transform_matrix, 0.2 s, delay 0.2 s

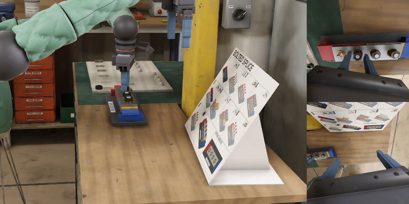R 604 -712 332, 0 0 -100, 0 -100 0, 110. L 562 -291 82, 0 0 -100, -38 -93 0, 36. Camera 164 -1978 581, 27 91 -30, 96 -28 3
right matrix: 1.000 0.000 -0.002 0.604 0.000 -1.000 0.001 -0.712 -0.002 -0.001 -1.000 0.332; gripper: 0.110
left matrix: 0.927 -0.375 0.004 0.562 -0.375 -0.927 0.000 -0.291 0.004 -0.002 -1.000 0.082; gripper: 0.036

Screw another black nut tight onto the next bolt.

right matrix: 1.000 -0.001 -0.003 0.604 -0.001 -1.000 0.000 -0.713 -0.003 0.000 -1.000 0.332
left matrix: 0.879 0.477 0.001 0.561 0.477 -0.879 0.001 -0.291 0.001 -0.001 -1.000 0.082
